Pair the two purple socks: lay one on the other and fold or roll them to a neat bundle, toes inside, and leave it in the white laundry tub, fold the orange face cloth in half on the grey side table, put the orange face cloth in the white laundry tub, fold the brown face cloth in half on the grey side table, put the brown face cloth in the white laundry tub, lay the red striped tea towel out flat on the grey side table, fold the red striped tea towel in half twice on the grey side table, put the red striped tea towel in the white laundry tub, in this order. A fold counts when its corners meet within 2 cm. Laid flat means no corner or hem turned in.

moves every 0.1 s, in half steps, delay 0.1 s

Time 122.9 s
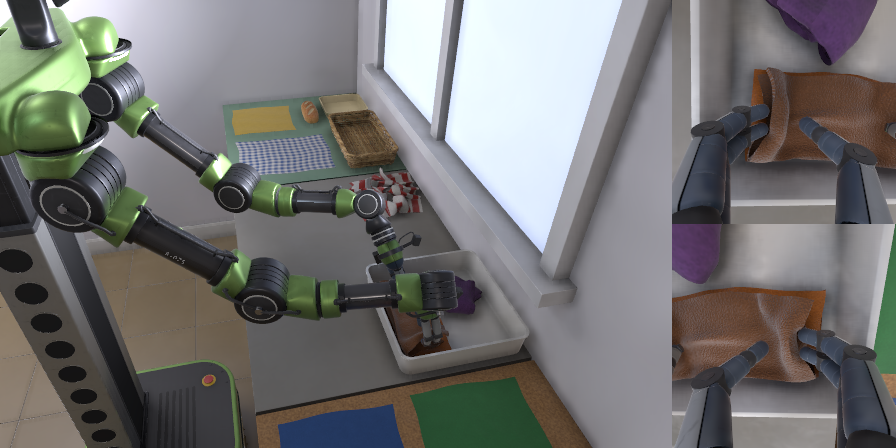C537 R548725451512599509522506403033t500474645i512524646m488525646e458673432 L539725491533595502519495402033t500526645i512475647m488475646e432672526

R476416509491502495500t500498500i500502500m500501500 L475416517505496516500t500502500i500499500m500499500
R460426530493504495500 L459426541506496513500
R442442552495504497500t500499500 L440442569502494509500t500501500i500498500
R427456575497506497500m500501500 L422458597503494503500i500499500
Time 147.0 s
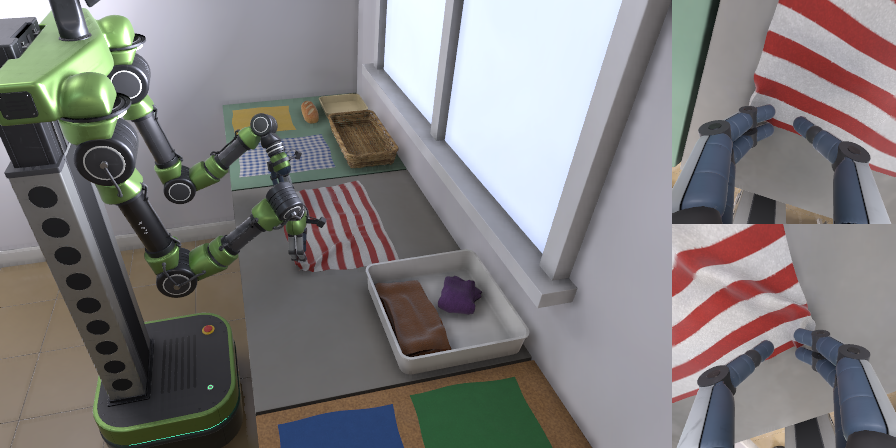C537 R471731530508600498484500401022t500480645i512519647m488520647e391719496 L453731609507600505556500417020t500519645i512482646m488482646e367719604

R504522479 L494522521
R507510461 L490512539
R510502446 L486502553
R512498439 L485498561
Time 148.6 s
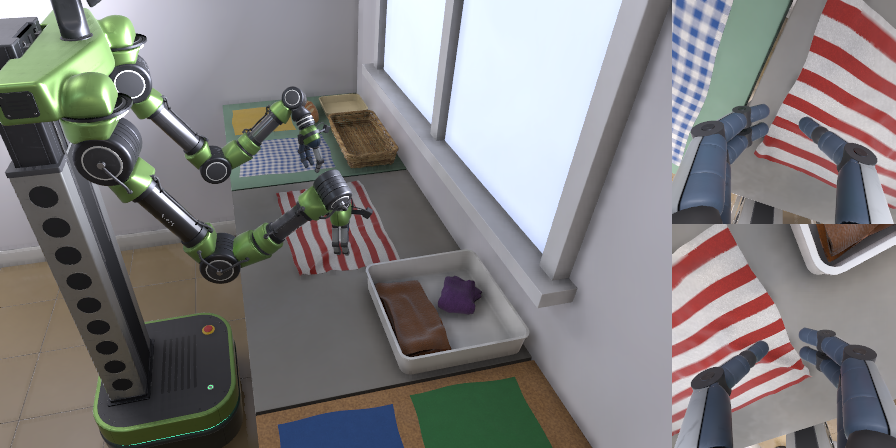C537 R503716522508600498482499402033t500474645i512525647m488524647e423706497 L479716630506600505558500418033t500525645i512476646m488476647e396707617

hold
hold
hold
hold
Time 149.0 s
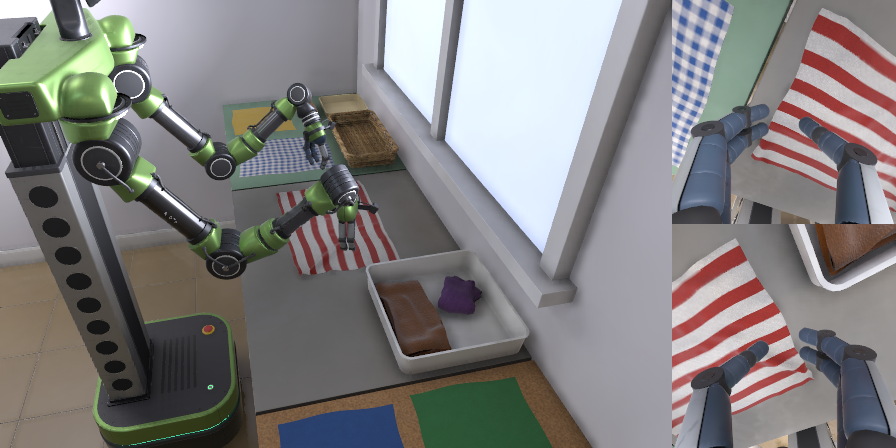C537 R506714522508600498482500402033t500474645i512525647m488524647e425705498 L482714631507600505558500418033t500525645i512476646m488476647e399705618

R545516515500486497500t500502500i500498500m500498500 L544516513502510499500t500499500i500501500m500502500
R592532528500474497500t500506499i500495499m500495499 L591532527503518497500t500495499i500504499m500504499
R625546540500468497500t500501500i500499500m500499500 L624548536500524497500t500499500i500501500m500501500
R629552542502474499500m500501500 L627552536499524498500m500499500
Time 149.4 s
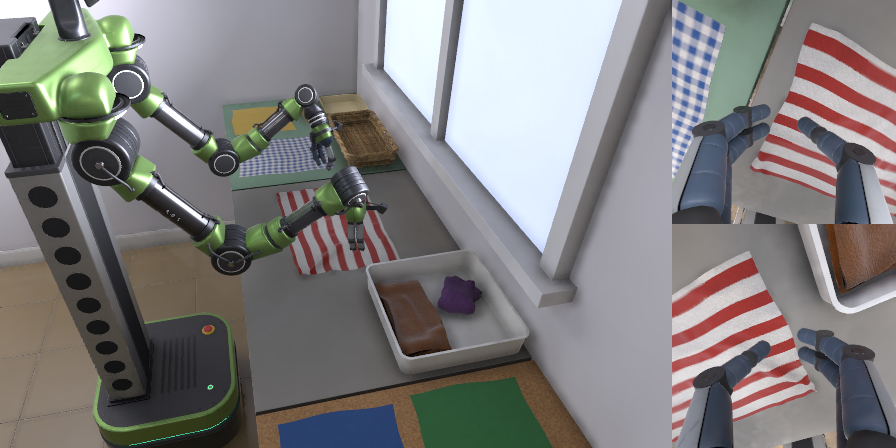C537 R514717525509600499491500400027t500477645i512522646m488522646e429702499 L490717633507600505553500415028t500523645i512478646m488478646e402702619

R616550538503484500500 L615550533497522497500t500502501
R598544532504492499500 L595544528497518497500
R573534523 L570534520497514497500
R549524517 L548524515
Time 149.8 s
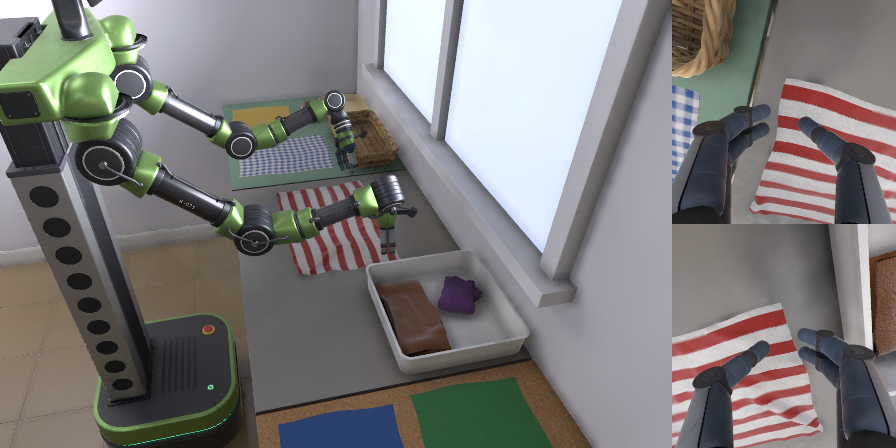C537 R532725531508600501500501400030t500476645i512523647m488523646e444688501 L508726638508600503543499410031t500524645i512477646m488477646e416689624

R528514509 L528512509
L511504504502502499500
hold
R497498500500500500500
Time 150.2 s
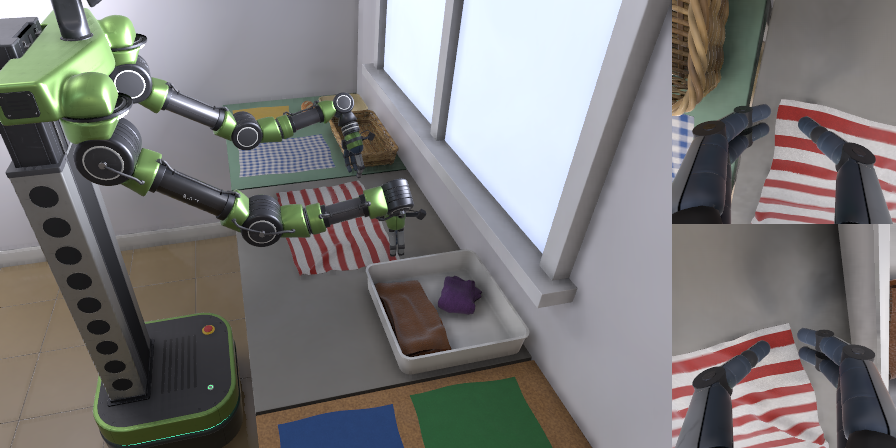C537 R539729533509600501500501400030t500476645i512523647m488523646e449682503 L515729640508600502540498408031t500525646i512477646m488477646e421681626

hold
hold
hold
R500524500500500510500 L500526500496500508500
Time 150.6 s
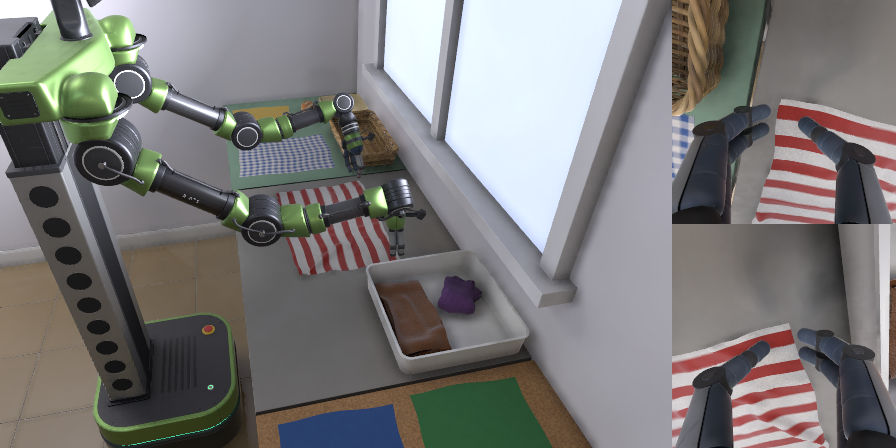C537 R539729533508600501500501400030t500476645i512523647m488523646e449682503 L515729640509600502539499408031t500525646i512477646m488477646e421681626

R502548499501500517500 L500548500493500516500
R500554497501500517500 L500554500493500516500
R499540498 L497540500
R496520498 L496520498
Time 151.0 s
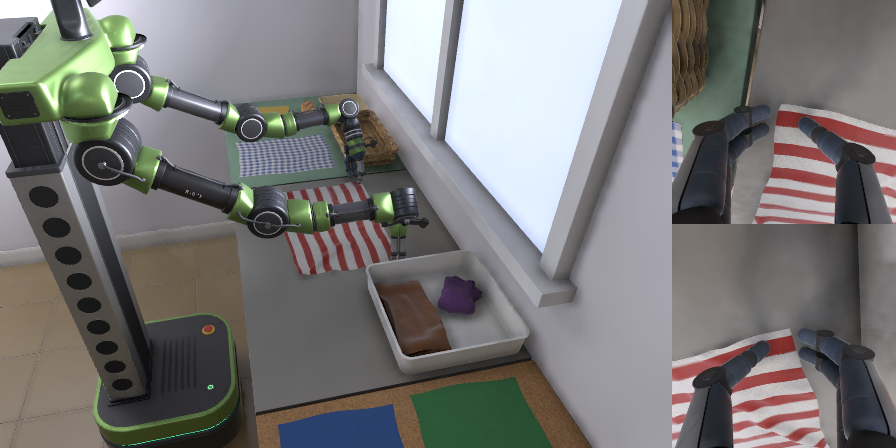C537 R540736533500600502500502400030t500476645i512523647m488523646e453676503 L515736640501600499539499408031t500525646i512477646m488477646e425675627

R494506499t500504500i500496500m500496500 Lt500496500i500503500m500504500
R494504502t500505500i500495500m500495500 L496504495t500495500i500504500
R496504508 L499504493t500495500i500504500m500504500
R496504511t500505500i500495500m500495500 L501504489t500495500i500504500m500504500
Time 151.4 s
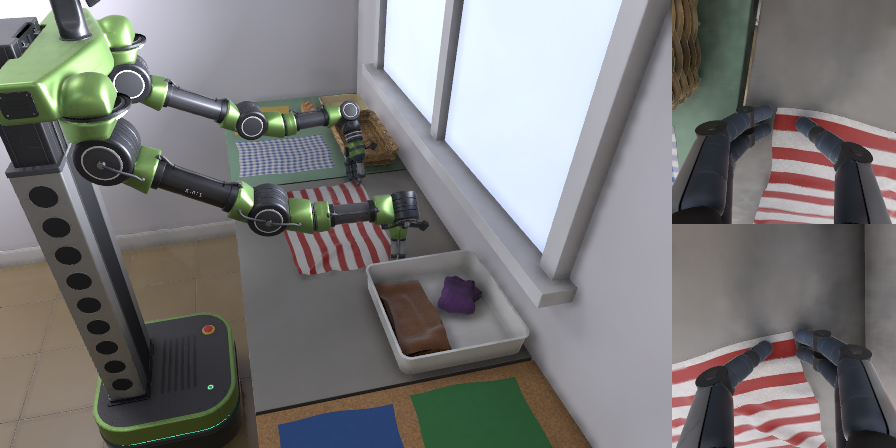C537 R539737533500600502500502400023t500479645i512519646m488520646e454674503 L515737640501600498539498408025t500521645i512480646m488480646e426673628

R496504511t500504500i500495500m500496500 L501504489t500496500i500504500m500504500
R494504512t500504500m500496500 L501504489t500496500i500504500m500504500
R496504514t500504500i500495500m500496500 L501504489t500496500i500504500m500504500
R496504514t500503500i500496500m500496500 L503504487t500497501i500504501m500504501
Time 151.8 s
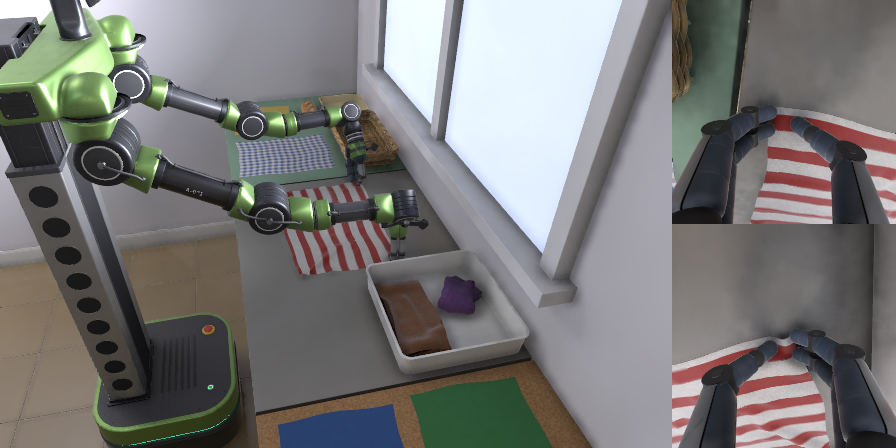C537 R540737535500600502500502400013t500485645i512514646m488516646e454673504 L516737638501600498539498408014t500515645i512484646m488484646e427673627

R496504514t500503501i500496500m500496500 L503504487t500497501i500504500m500504500
Rt500503501i500496500m500496500 L500504490t500497501i500505500m500505500
Rt500503501i500496500m500496500 Lt500496501i500505500m500505500
Rt500503501i500496500m500496500 Lt500497501i500505500m500505500
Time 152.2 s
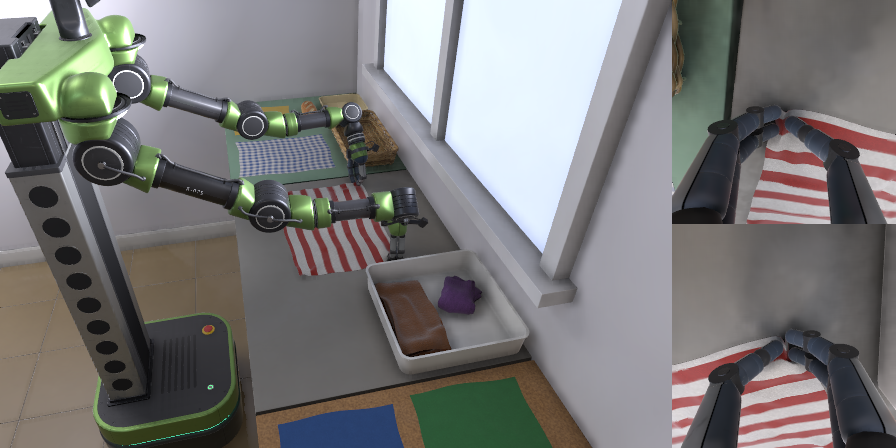C537 R540737537500600502500502400002t500491645i512510646m488511646e454673505 L516737637501600499539498408003t500509645i512489646m488489646e427672626

R496500501t500503501i500496500m500496500 L496502498t500496501i500505500m500505500
R491488502t500504500i500496500m500495500 L492490496500496500500t500496500i500505500m500505500
R486476501t500499500i500495500m500494500 L488476492500494500500t500501500i500505500m500505500
R483466504i500494499m500493499 L487466490500492500500i500507499m500506499
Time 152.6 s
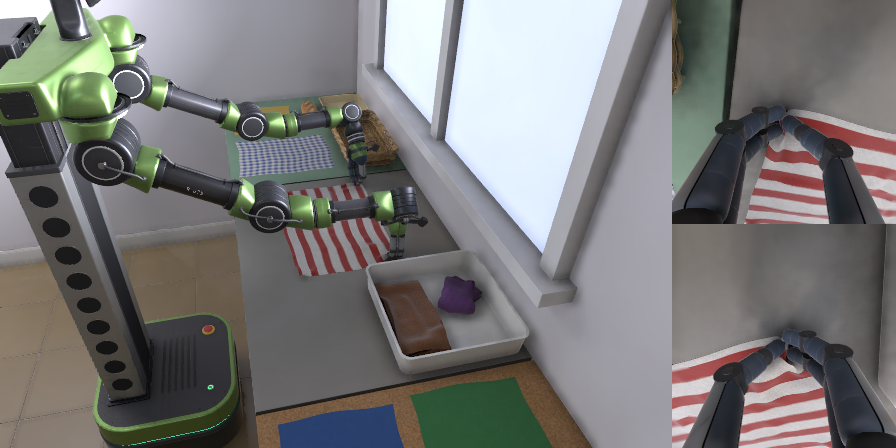C537 R539737537500600502500502400000t500492646i512507647m488509648e454673505 L516737636501600498540498408000t500507646i512493647m488493647e427673626

R481462502i500494499m500492499 L487462490500492500500t500498499i500504499m500505499
R486472501t500503499i500498499m500497499 L488472492t500492498i500504498m500504498
Rt500508497i500496498m500495497 Lt500488495i500506496m500506496
Rt500512495i500493496m500492496 Lt500486493i500509495m500509495
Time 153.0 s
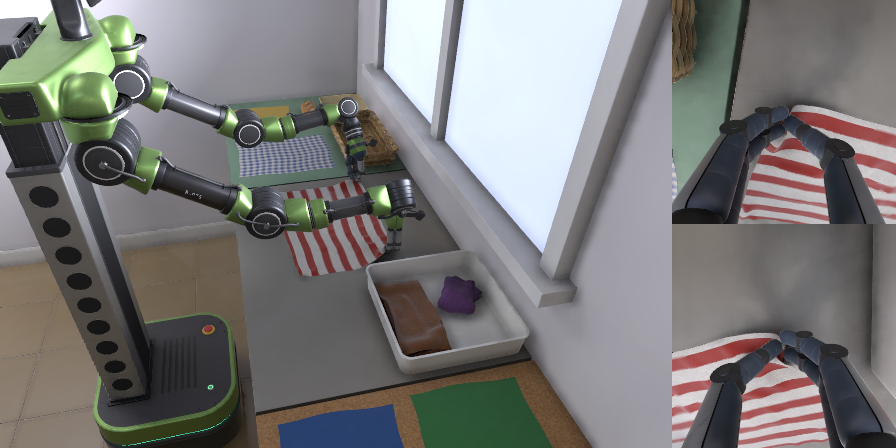C537 R537731538500600502500502400000t500490646i512504647m488506648e451678505 L515731635501600498544498410000t500507646i512496647m488495647e424678625

Rt500514494i500491495m500490495 Lt500487494
Ri500493497
hold
hold
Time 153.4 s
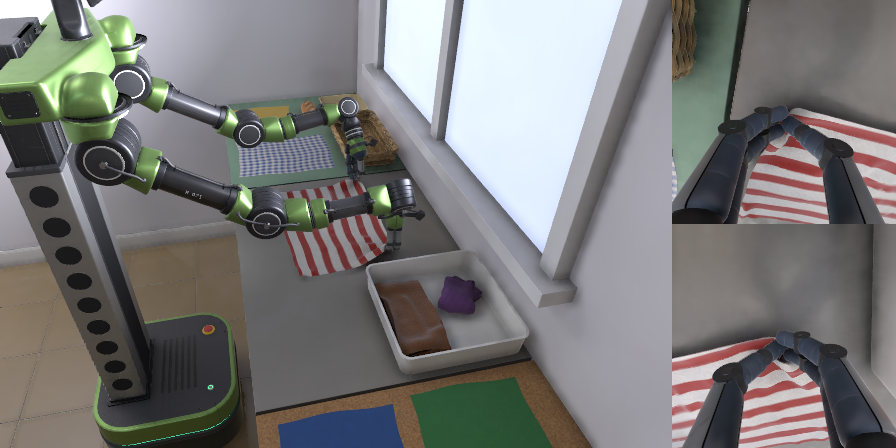C537 R537731538500600502500502400000t500493645i512500645m488506647e451678505 L515731635501600498544498410000t500506646i512496647m488495647e424679624

hold
hold
L496498498
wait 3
L497498500
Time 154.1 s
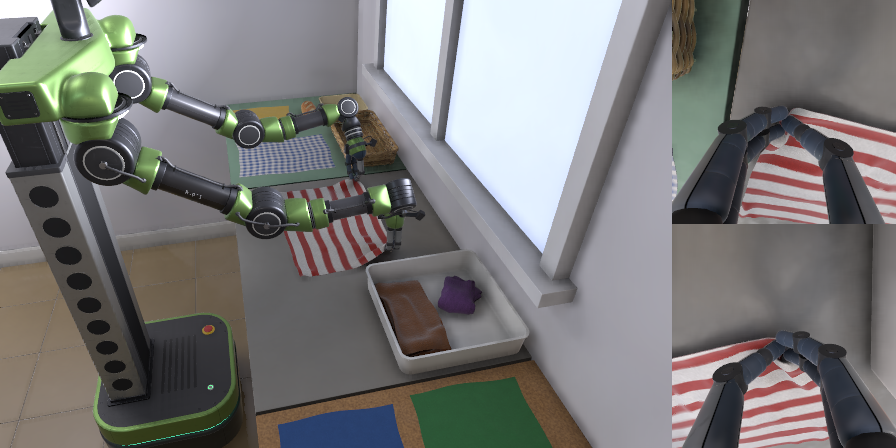C537 R537731538500600502500502400000t500493645i512500645m488506647e451678505 L514731634501600498544498410000t500506646i512496647m488495647e424679624

hold
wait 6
R483480495501498489500 L481480495504502489500
R467462491501496476500 L464462491509502480500
R447448486501496466500 L445448486513502469500
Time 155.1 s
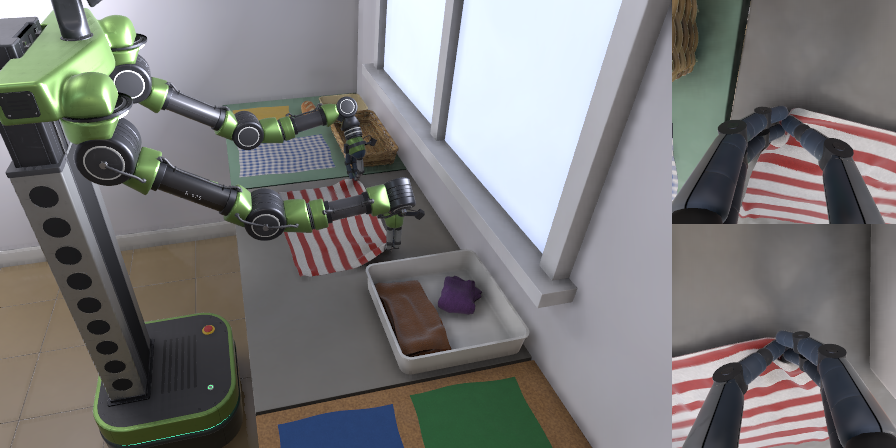C537 R536730538503600502501502400000t500493645i512500645m488506647e450679505 L514730634503600499543498410000t500506646i512496647m488495647e423680624

R431444481502498458500 L431444481517502461500
R418450479501502450500 L420448477522500454500
R409462476502504442500 L409460473525496449500
R403474476501508438500 L402474471527492445500
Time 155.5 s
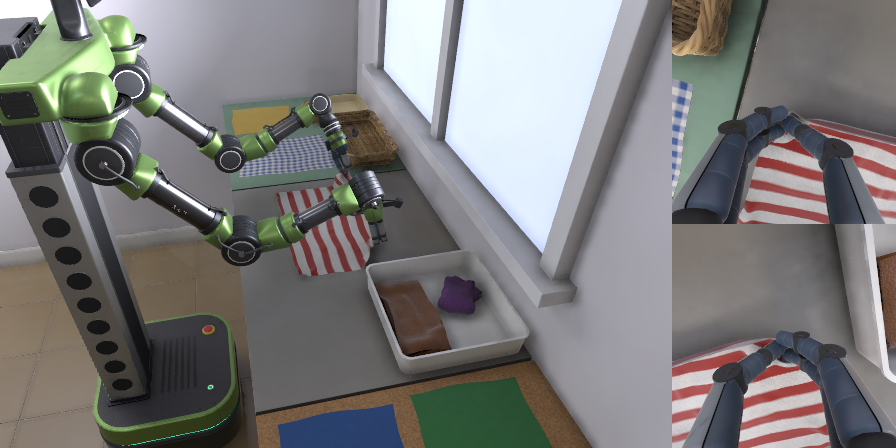C537 R528722535524597503502502400000t500493645i512500645m488506647e434697502 L505722632523597508542497409000t500506646i512496647m488495647e407698619

R397488475500512436500 L396488471527488442500
R396500474498514437500 L396500471529486443500
R397514475496514438500 L399514471530486448500
R402526474495514443500 L402526471531486452500
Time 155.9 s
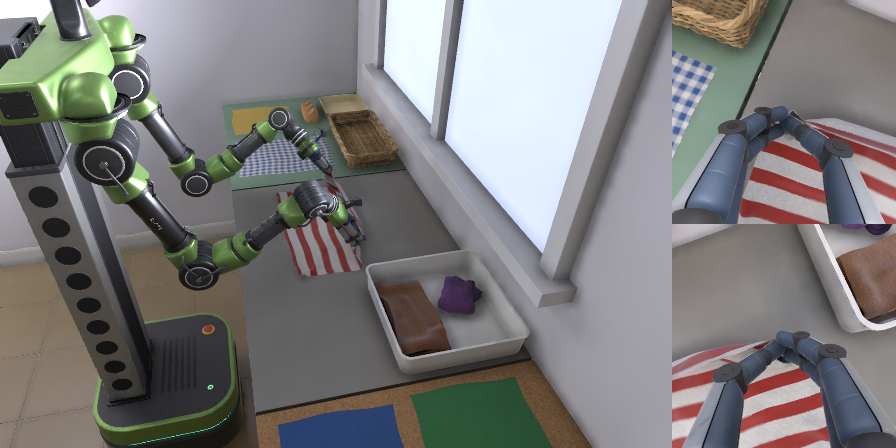C537 R513719531557582501497503400000t500493645i512500645m488506647e406715499 L489719628551583524547497412000t500506646i512496647m488494647e380715609

R405536474493514447500 L403536473530486455500
R405540474491514451500 L405540474530486458500
R407542475491512454500 L407540475530486460500
R413538475492510455500 L411538477528488465500
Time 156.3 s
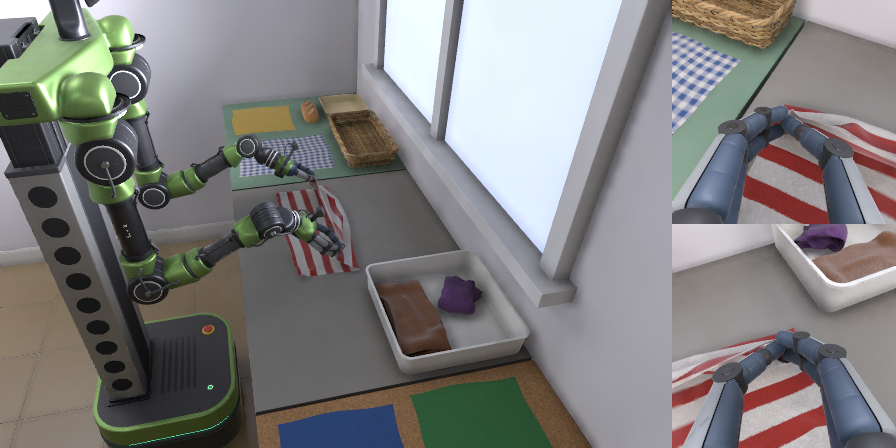C537 R495725526581558492489501401000t500493645i512500645m488506647e374721492 L472725623569558543554499416000t500506646i512496647m488494647e348721600

R420536477493508462500 L417534477523492468500
R426530478495506468500 L424530479520496474500
R434526482497502474500 L432526483516498479500
R445522486496500480500 L445520486512500483500
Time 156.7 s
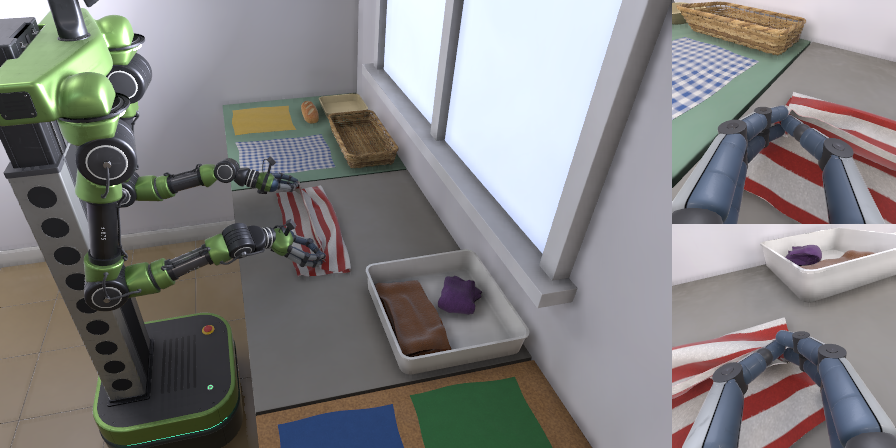C537 R482730522591540486485500401000t500493645i512500645m488506647e351718484 L459730620575539553558500418000t500506646i512496647m488494647e323717598

R459516487497500484500 L458516490508500488500
R472510491 L472510494
L485506497502500496500
hold
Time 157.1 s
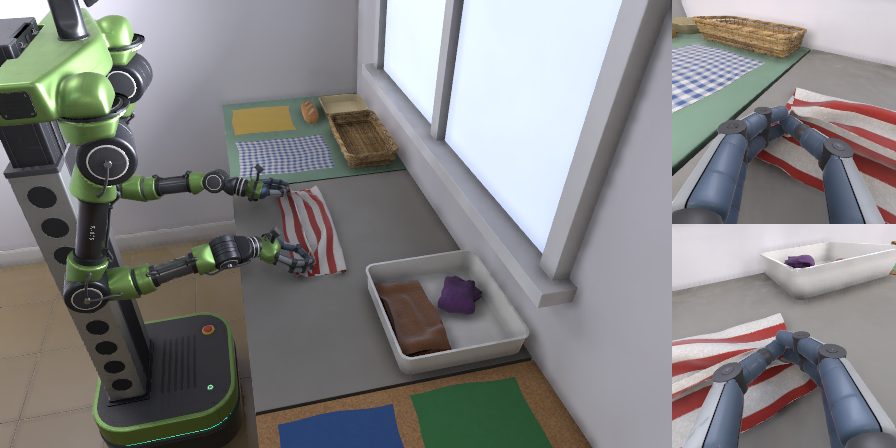C537 R476732520594531486485500401000t500493645i512500645m488506647e341714479 L452732618577532555558500418000t500506645i512496647m488494647e313714598

L499500498502500499500
L500500500
hold
hold
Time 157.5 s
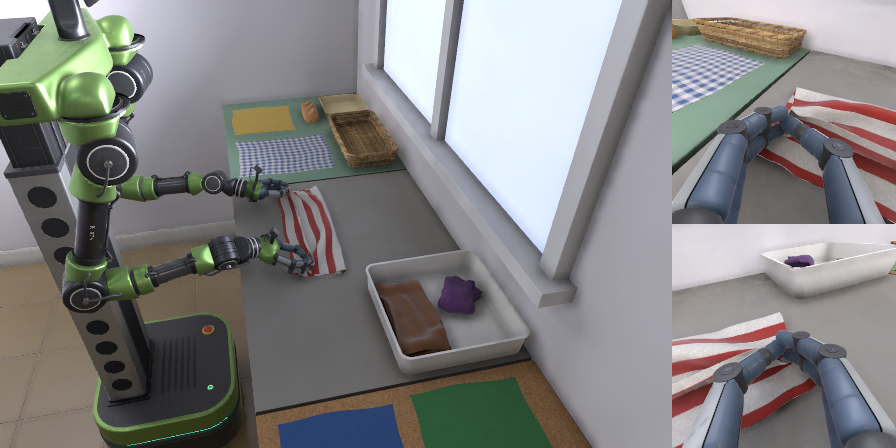C537 R475733520594531486485500401000t500493645i512500645m488506647e340714479 L452733618578531555558500418000t500506645i512496647m488494647e312713599

hold
L500500500
R500500500 L503500500
hold
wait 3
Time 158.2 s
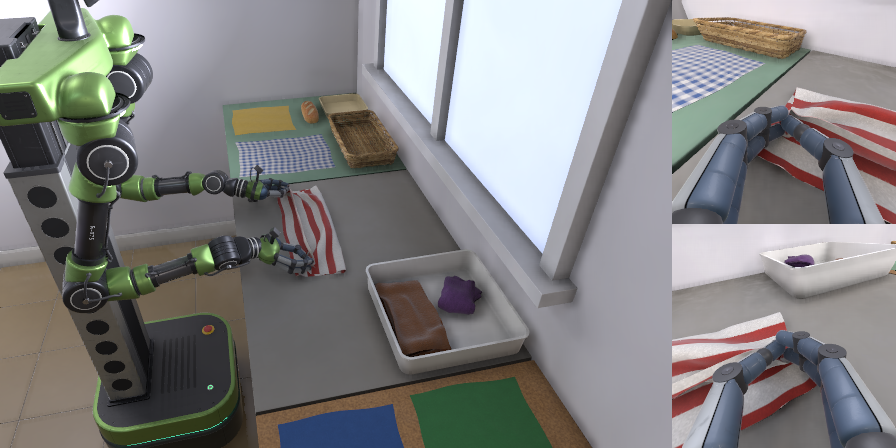C537 R475733520594531486485500401000t500493645i512500645m488506647e340714479 L452733618578531555558500418000t500506645i512496647m488494647e313713599

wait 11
R490500500 L494500502
R483498501 L490500503
R480498501
hold
hold
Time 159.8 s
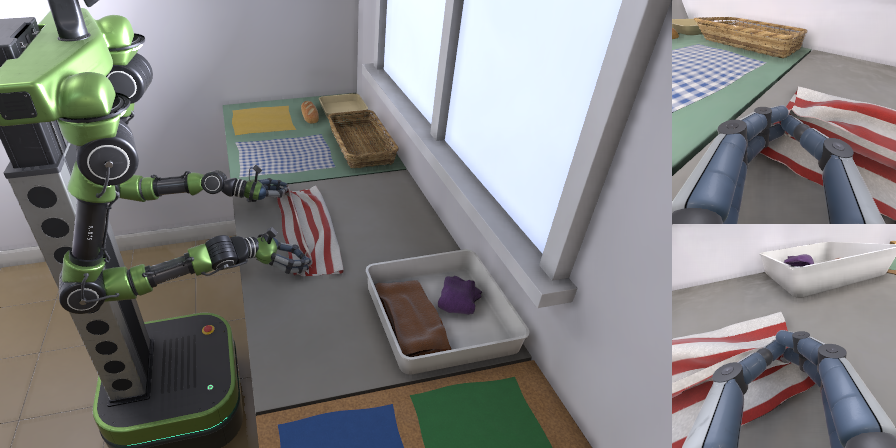C537 R473732521594531486485500401000t500493645i512500645m488506647e339713478 L451733618578531555558500418000t500506645i512496646m488494647e311713598

R500500500
hold
hold
R497498500t500511495 L497498500
R494498499t500505497i500501499m500496497 L496498498t500495497i500503498m500503498
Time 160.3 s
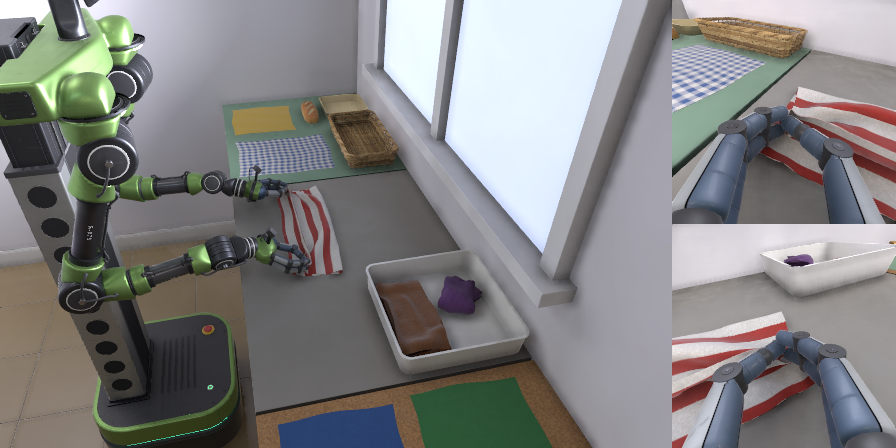C537 R473733521594531486485500401000t500493645i512500645m488506647e339713478 L451733618578531555558500418000t500506645i512496646m488494647e311713598

R493498501t500492500i500513501m500509500 L495498497t500509500i500489500m500491500
R491496502t500482500i500518501m500518500 L493496495t500514500i500485500m500482500
R490492500t500480501i500522501m500519500 L491490495498500501500t500521500i500480500m500480500
R486484499t500487500i500516501m500513500 L486482496498500504500t500515500m500487500
